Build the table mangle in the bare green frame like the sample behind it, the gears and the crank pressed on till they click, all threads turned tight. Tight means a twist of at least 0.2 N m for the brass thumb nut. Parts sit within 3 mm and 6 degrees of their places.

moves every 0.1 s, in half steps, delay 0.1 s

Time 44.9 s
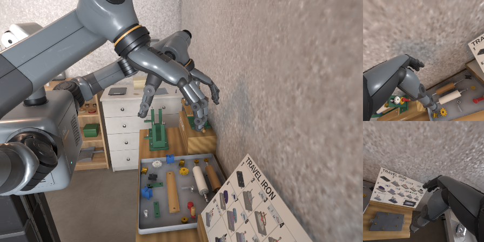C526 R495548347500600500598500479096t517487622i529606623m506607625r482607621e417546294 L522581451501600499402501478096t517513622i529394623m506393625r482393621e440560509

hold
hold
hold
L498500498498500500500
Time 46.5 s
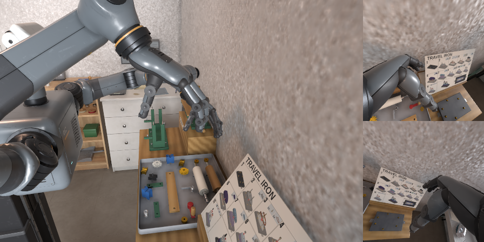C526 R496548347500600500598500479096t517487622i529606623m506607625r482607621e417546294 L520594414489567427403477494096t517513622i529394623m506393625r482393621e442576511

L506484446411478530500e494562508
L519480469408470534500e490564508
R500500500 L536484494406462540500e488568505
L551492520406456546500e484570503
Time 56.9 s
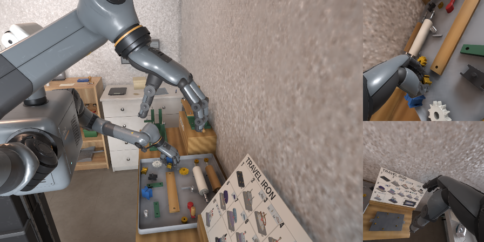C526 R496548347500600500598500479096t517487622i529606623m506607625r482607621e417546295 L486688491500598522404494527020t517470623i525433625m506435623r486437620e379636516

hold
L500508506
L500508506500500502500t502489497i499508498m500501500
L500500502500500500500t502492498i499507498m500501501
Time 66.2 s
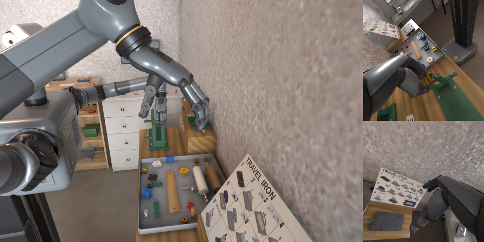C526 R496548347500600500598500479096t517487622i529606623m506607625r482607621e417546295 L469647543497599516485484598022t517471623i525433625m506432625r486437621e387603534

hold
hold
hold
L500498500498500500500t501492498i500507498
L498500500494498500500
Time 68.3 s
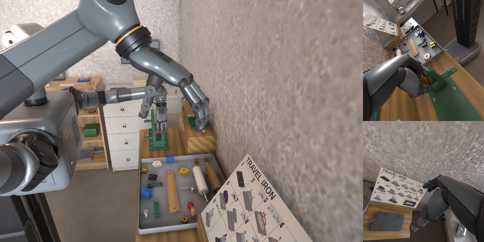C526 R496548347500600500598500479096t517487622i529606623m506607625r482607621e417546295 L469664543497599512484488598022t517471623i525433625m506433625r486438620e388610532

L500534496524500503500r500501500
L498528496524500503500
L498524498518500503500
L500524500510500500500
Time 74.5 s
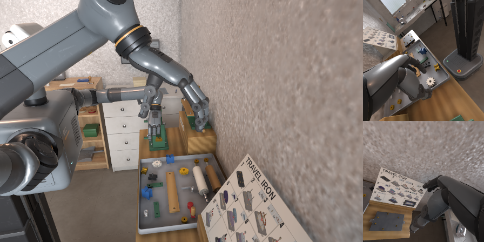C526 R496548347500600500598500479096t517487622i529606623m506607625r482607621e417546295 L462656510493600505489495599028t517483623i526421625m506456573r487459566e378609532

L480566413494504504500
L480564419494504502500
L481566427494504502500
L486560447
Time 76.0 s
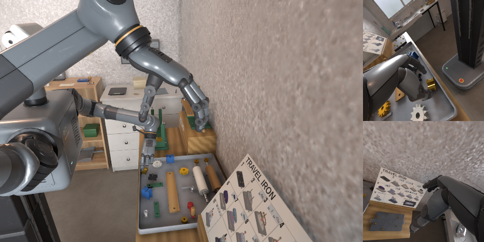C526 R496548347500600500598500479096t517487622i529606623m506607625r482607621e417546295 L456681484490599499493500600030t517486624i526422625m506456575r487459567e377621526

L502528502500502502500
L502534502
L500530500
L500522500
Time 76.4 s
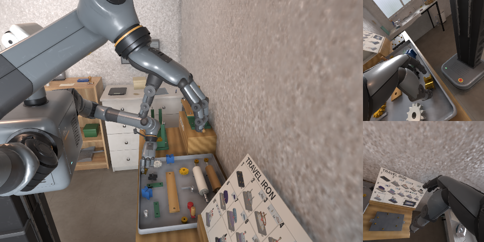C526 R496548347500600500598500479096t517487622i529606623m506607625r482607621e417546295 L456687484489599499494500600030t517486624i526422625m506456575r487459567e378624525

L500512500
hold
hold
Lt500497500i500503500
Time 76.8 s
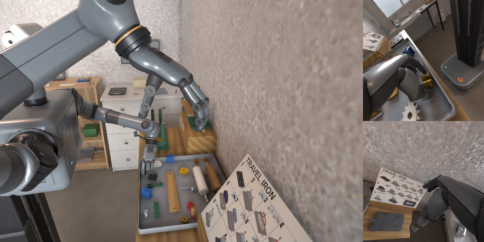C526 R496548347500600500598500479096t517487622i529606623m506607625r482607621e417546295 L456690484489599499494500600030t517486624i526422625m506456575r487459567e378625525

Lt500491500i499509500
Lt500495500i500506500
Lt500495499i500505499m500500499
Lt500499500i500502500m500500499
Lt500497500i500505500m500500499
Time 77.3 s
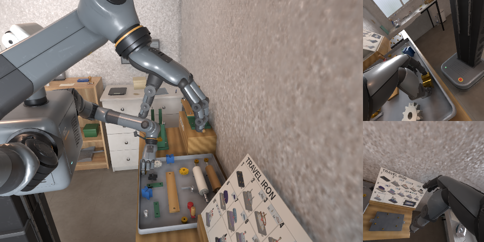C526 R496548347500600500598500479096t517487622i529606623m506607625r482607621e417546295 L456690484489599500494500600021t517480623i526429625m506456575r487459567e378625525

Li500504500m500500501
Lt500496500m500500501
Lt500499500i500501500
Lt500496499i500505499m500500499r500500499
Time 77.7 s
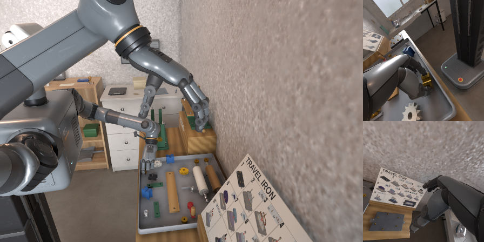C526 R496548347500600500598500479096t517487622i529606623m506607625r482607621e417546295 L456690484489599500494500600016t517477623i525433625m506456575r487459567e378625525

Lt500494499i499507498m500500497r500500497
hold
Lt501494499i500507498m500500497r500500497
Lm500500497r500500497
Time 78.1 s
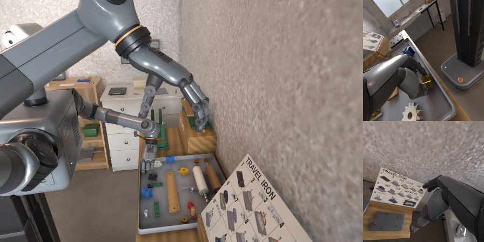C526 R496548347500600500598500479096t517487622i529606623m506607625r482607621e417546295 L456690484489599500494500600014t517476623i525434624m506456573r487459564e378625525

Lm500500497
Lm500500497r500500497
hold
L500498500m500500497r500500497
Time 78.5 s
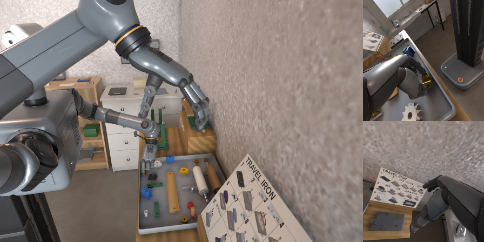C526 R496548347500600500598500479096t517487622i529606623m506607625r482607621e417546295 L456690484489599500494500600014t517476623i525434624m506456569r487459560e378625525

L500488500
L500480500500504500500
L502482500500512500500m500499498r500499499
L506488500500522500500
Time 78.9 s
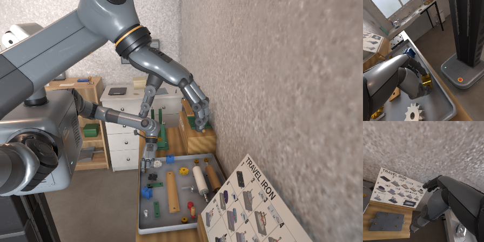C526 R496548347500600500598500479096t517487622i529606623m506607625r482607621e417546295 L456688484489599500496500600014t517476623i525434624m506456566r487459558e379624525

L510494498500532500500t501492498i499507498m500499498
L512498497500540500500t501491498i499509498r500499499
L512500497500544502500t501489498i499511498m500500499
L510500496500544502500t502488498i499512497
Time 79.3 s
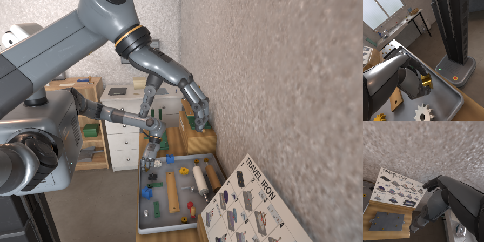C526 R496548347500600500598500479096t517487622i529606623m506607625r482607621e417546295 L458687484489599502522500598014t516475623i525434625m506455564r487458557e386625525

L508502498500536500500t503486497i499514496
L506506498500526500500t503488497i499512496
L502512498500514500500t502492498i499508497m500500499
L500518500500506500500t502495499i499506498
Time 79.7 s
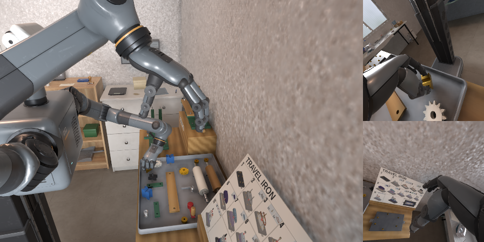C526 R496548347500600500598500479096t517487622i529606623m506607625r482607621e417546295 L460688483490599505545500590014t516475623i525435625m506455564r486457557e395626523

Lt502496500i500504499m500500501
L500504500t502493499i499507498r500500501
Lt502489498i499510497m500500501
Lt501490498i499509498r500499500
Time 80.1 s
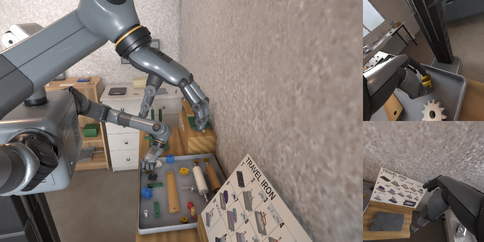C526 R496548347500600500598500479096t517487622i529606623m506607625r482607621e417546295 L460690483490599505546500589015t517476624i525435625m506455564r486457557e396627522

L500500500t501492498i499508498r500500499
Lt501498500i500503500
Lt500501500i500499500r500501500
Lt500502500i500499500
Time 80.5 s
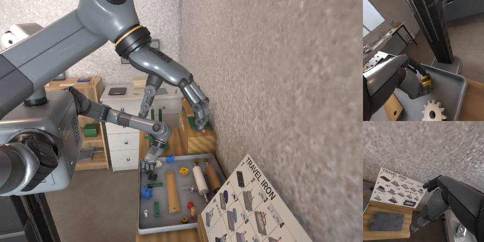C526 R496548347500600500598500479096t517487622i529606623m506607625r482607621e417546295 L460690483490599505546500589015t517476624i525434625m506455564r486457557e396627522

Lt500502500i500498500
Lt500503500i500498500
Lt501505500i501494500m500500502r500500502
Lt501507500i501491500m500501505r500501505
Lt500505500m500501507r500502506
Lm500501507r500501506
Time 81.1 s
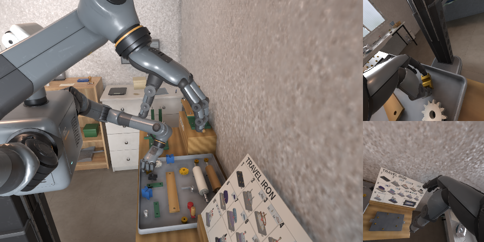C526 R496548347500600500598500479096t517487622i529606623m506607625r482607621e417546295 L460690483490599505546500589024t517482624i526428625m506455566r487458559e396627522

Lm500500505r500501505
Lm500500503
Lm500500502
Lr500500501
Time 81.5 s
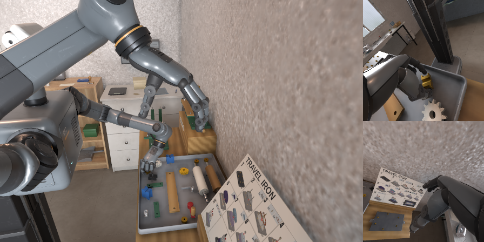C526 R496548347500600500598500479096t517487622i529606623m506607625r482607621e417546295 L460690483490599505546500589028t517484624i526423625m506456574r487460566e396627522

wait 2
L500484500
L500468500
L500460500
L500464500
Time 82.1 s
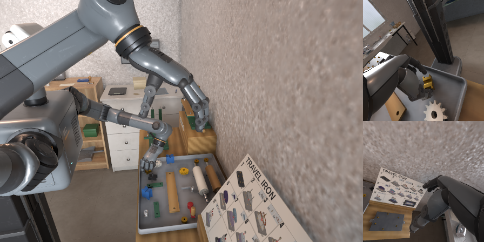C526 R496548347500600500598500479096t517487622i529606623m506607625r482607621e417546295 L460687483490599505546500589029t517485624i526423625m506456575r487460567e395626523

L500478500
hold
L500500500500500500500
hold
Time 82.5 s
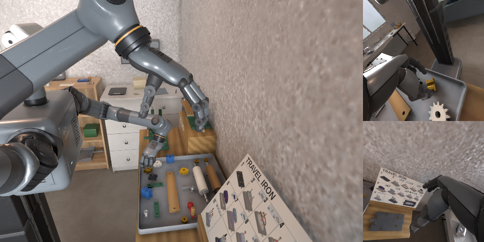C526 R496548347500600500598500479096t517487622i529606623m506607625r482607621e417546295 L460682483490599505546500589029t517485624i526423625m506456575r487460567e395624524

hold
Lt500503501i500495501m500500505r500500501
Lt500511501i501486501m500497521r500501513
Lt500521500i502478500m500476541r500492537
Lt500524498i502479498m500445543r497456552
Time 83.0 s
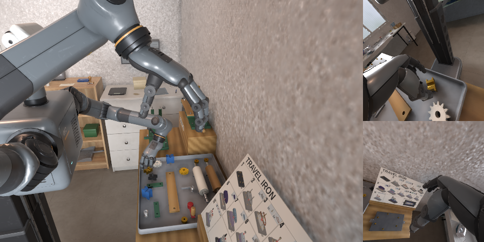C526 R496548347500600500598500479096t517487622i529606623m506607625r482607621e417546295 L460682483490599505546500589040t517491625i527414626m506456588r487461574e395624524

Lt500518497i502484497m500446528r495439541
Lm500463510r496447518
Lm500481500r497470501
Lm500491499r499486498
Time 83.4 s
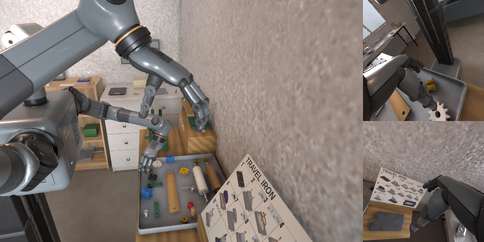C526 R496548347500600500598500479096t517487622i529606623m506607625r482607621e417546295 L460682483490599505546500589096t517512622i529394623m506400626r483403623e395624524

hold
Lt500491502i500503501m500502500r500500499
L500498500502494500500t500486502i499508502m500509500r501508499
L500496500502484498500t500483501i499511501m500512500r501511500
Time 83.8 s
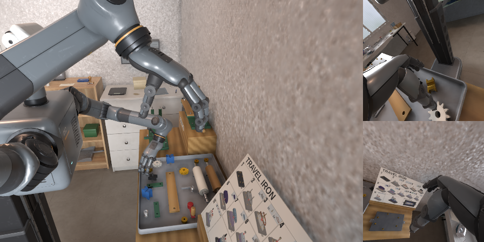C526 R496548347500600500598500479096t517487622i529606623m506607625r482607621e417546295 L460682483490599505545500589096t517508623i529395624m506395625r482395621e395624524

L500494502504470498500t500488500i499512500m500511500r501511500
L500494502506460498500t500490500i499510500m500512500r501512500
L500492504506452496500t500488500i499511500m500512500r501511500
L500490504506448496500t500485500i499512500m500512500r501511500
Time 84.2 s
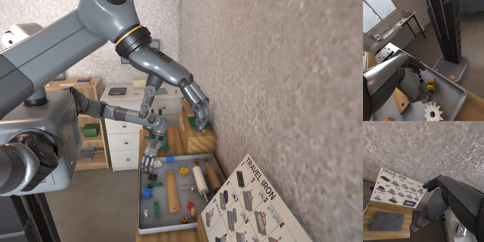C526 R496548347500600500598500479096t517487622i529606623m506607625r482607621e417546295 L460681484490599507523496597066t517492624i528410625m506410625r484410621e390623525

L500490502506448496500t500494500i499510500m500512500r501512500
L500492502508448496500t500497500i499511500m500512500r501512500
L500492502508448496500t500499500i500505500m500505500r500505500
L500492502506448496500i499506500m500504500r500505500
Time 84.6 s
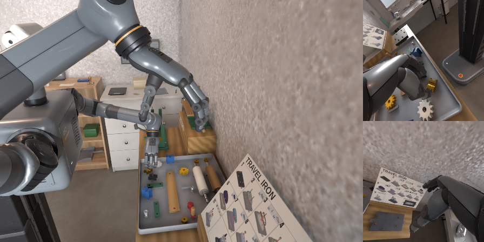C526 R496548347500600500598500479096t517487622i529606623m506607625r482607621e417546295 L460679485489599508483490598042t517483624i526424625m506425625r485424621e380621527

L500492504506448496500t500497500
L500492504508448496500t500499500
L502490502508450496500t501493499i500505499m500503499
L502492502506450496500t500498500i500501500m500501500
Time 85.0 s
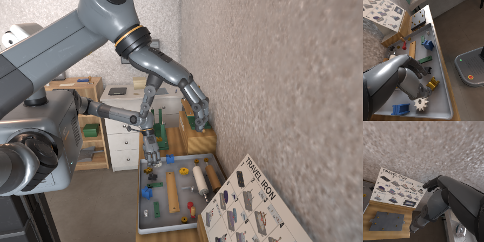C526 R496548347500600500598500479096t517487622i529606623m506607625r482607621e417546295 L460677486489599509447486583037t517480624i526428625m506427625r485427621e371618527

L500500502506458496500i500499500
L500510502506468498500m500499500
L500520500504480498500t500501500
L500526500500490500500
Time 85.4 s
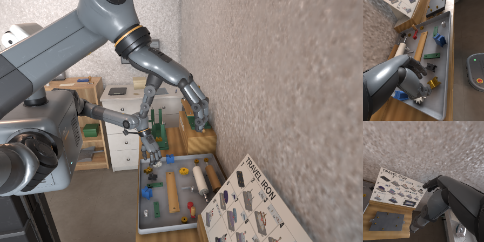C526 R496548347500600500598500479096t517487622i529606623m506607625r482607621e417546295 L460677486488599510425484564034t517478624i526428625m506428625r485428621e365619525

L500520500
L500508500500500500500
hold
hold
L500500500
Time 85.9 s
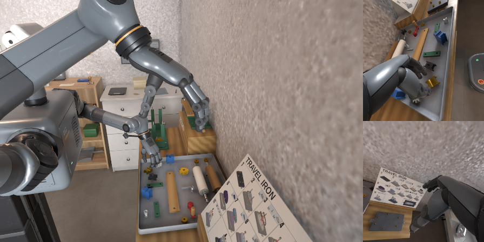C526 R496548347500600500598500479096t517487622i529606623m506607625r482607621e417546295 L460681486487599510424484562035t517479624i526428625m506427624r485428621e364621524

hold
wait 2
L500508500
L500518502
L500530502
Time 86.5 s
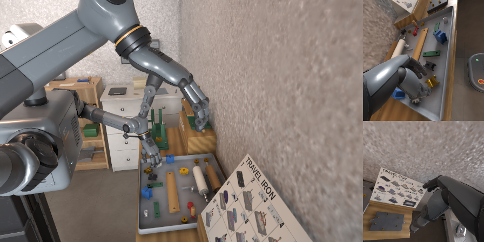C526 R496548347500600500598500479096t517487622i529606623m506607625r482607621e417546295 L460682486488599510424484562035t517479624i526428625m506427624r485428621e364621524

L498536502
L498530500
L500522500
L500512500
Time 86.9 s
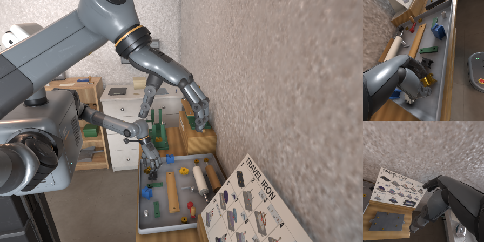C526 R496548347500600500598500479096t517487622i529606623m506607625r482607621e417546295 L460689486487599510424484563035t517479624i526428625m506427624r485428621e364624523

hold
hold
Lt500497500i500503500m500502500r500503500
Lt500495500i499505500m500505500r500506500
Lt500495500i499506500
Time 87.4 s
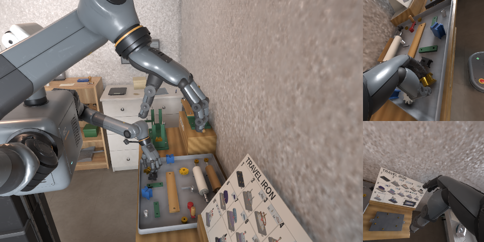C526 R496548347500600500598500479096t517487622i529606623m506607625r482607621e417546295 L460690486488599510424484562033t517478624i526429625m506428624r485429621e364624522

Lt500495500i500505500m500505500r500505500
Lt500499500i500502500m500500499r500505500
Lt500495499i500503499m500500499
Lt501491497i500505498m500501499
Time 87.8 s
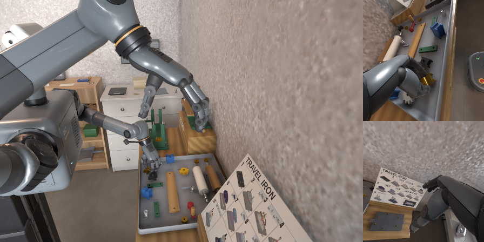C526 R496548347500600500598500479096t517487622i529606623m506607625r482607621e417546295 L460690486487599510424484563025t517474624i525433625m506432624r486436621e364624522

Lt501490497i500506498m500502500
Lt501490498i499507499m500503500r500501500
Li499507498m500504499
Li499508498m500504499
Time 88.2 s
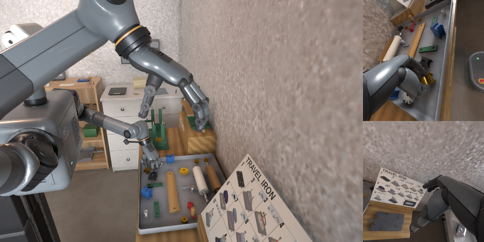C526 R496548347500600500598500479096t517487622i529606623m506607625r482607621e417546295 L460690486488599510424484563022t517471623i525433625m506432624r486438621e364624522

Lr500501500
hold
L500496500
L500484500
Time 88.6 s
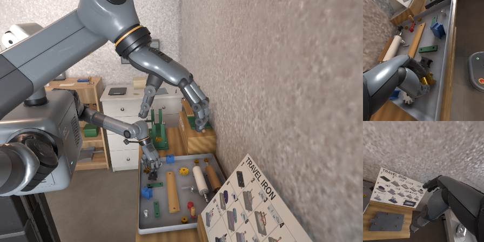C526 R496548347500600500598500479096t517487622i529606623m506607625r482607621e417546295 L460690486488599510424484562022t517472623i525434625m506433624r486439621e364624522

L500468502500498500500
L499444518500488500500
L500424538500476500500
L499418558500466500500e472470507
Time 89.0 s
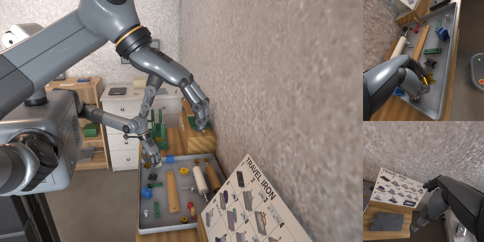C526 R496548347500600500598500479096t517487622i529606623m506607625r482607621e417546295 L460681489487599509420484558022t517472623i525434625m506433624r486439621e363621524

L499420574500456500500
L498422580500452500500
L500420580502452500500
L500420580502452500500
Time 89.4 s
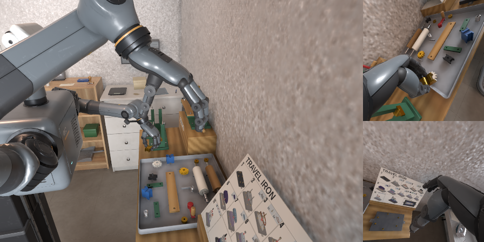C526 R496548347500600500598500479096t517487622i529606623m506607625r482607621e417546295 L460663505485599504406485529022t517472623i525434625m506433624r486439621e356615524

L501422578500452500500
L498422580500452500500
L498424582500452502500
L498434584500450502500
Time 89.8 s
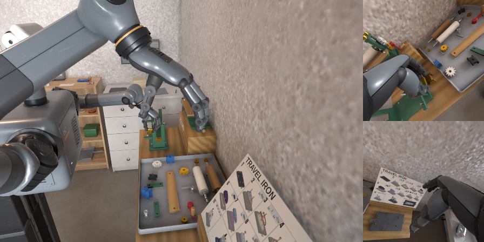C526 R496548347500600500598500479096t517487622i529606623m506607625r482607621e417546295 L459646522485599499401485494022t517472623i525434625m506433624r486439621e354613524

L500448588500448500500
L500466590502446500500
L498482588502446500500
L496494590502446500500
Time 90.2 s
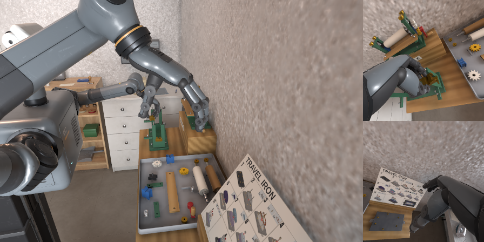C526 R496548347500600500598500479096t517487622i529606623m506607625r482607621e417546295 L459637540486599492412485456022t517472623i525434625m506433624r486439621e357611526

L498498590500446500500
L498502590500446500500
L498502588502446500500
L498504588502448500500
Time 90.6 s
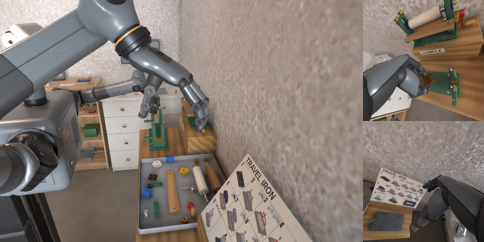C526 R496548347500600500598500479096t517487622i529606623m506607625r482607621e417546295 L458637560491599487436484425022t517472623i525434625m506433624r486439621e360609528

L498504588502448500500e531478515
L498504588502446500500t502490498m500504499
L496502590502446500500
L496504590500446500500
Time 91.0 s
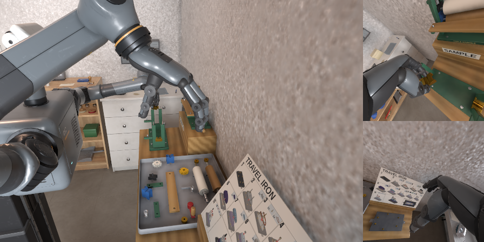C526 R496548347500600500598500479096t517487622i529606623m506607625r482607621e417546295 L458637579496599485471484406022t517472623i525434625m506433624r486439621e367606531

L498504586500448500500
L499502576502454500500
L499506562502462500500
L498520538502476500500
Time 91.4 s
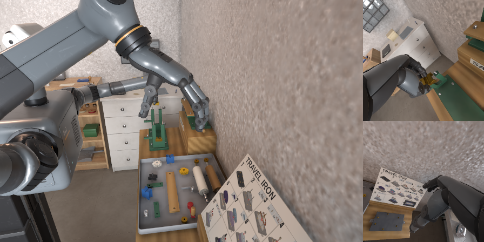C526 R496548347500600500598500479096t517487622i529606623m506607625r482607621e417546295 L458638596502599484507484402022t517472624i525434625m506433624r486439621e379603534

L499534516502490500500
L500538504
L500532500
L500520498
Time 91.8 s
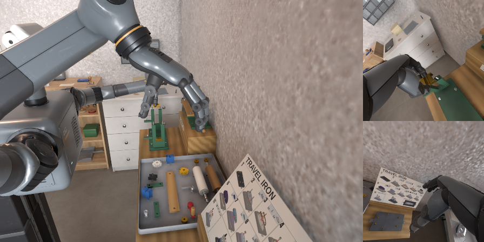C526 R496548347500600500598500479096t517487622i529606623m506607625r482607621e417546295 L458645600503599484514484402022t517472624i525434625m506433624r486439621e383605533

hold
L500500500
hold
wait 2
L500500498502498500500
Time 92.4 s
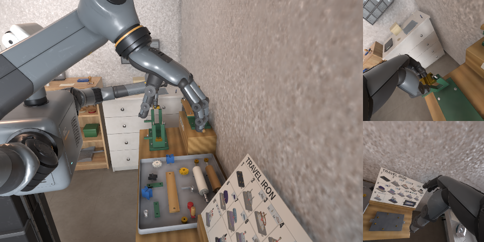C526 R496548347500600500598500479096t517487622i529606623m506607625r482607621e417546295 L458647600503599485514484402022t517472624i525434625m506433624r486439621e383606533

L498500496504498500500
L496502494506498500500
L498504496506498498500
L498506498
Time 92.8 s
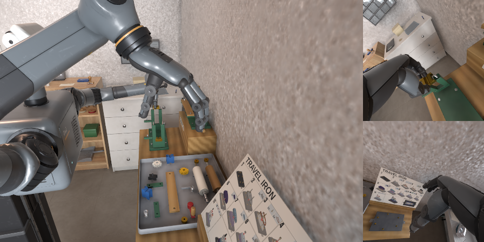C526 R496548347500600500598500479096t517487622i529606623m506607625r482607621e417546295 L457647599503599488516488402022t517472624i525434625m506433624r486439621e382607533

L500508498502500500500
L500510498
L500512498
L500508500
